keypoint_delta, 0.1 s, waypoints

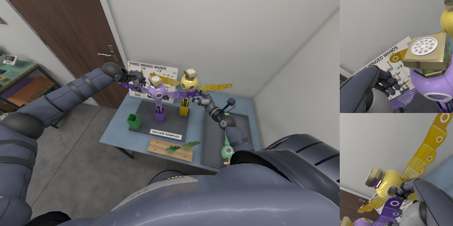R 125 468 417, -92 1 40, 40 22 89, 42, tips 15 18 124, 24 75 125, 7 75 125, -10 41 60, -22 40 54. L -163 472 484, 13 99 4, -26 7 -96, 33, tips 14 -21 124, 20 -71 125, 3 -67 125, -13 -69 122, -28 -69 109. Base. Head -16 57. Camera 810, 0 84 54, 100 0 0

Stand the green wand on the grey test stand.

R527501495485492464514509533t500481500i500520500m500520500r500499504l501500504 L493473496499500496500499505t500499501i501499501m500497500r500497499l500495500 B500500500 E501500
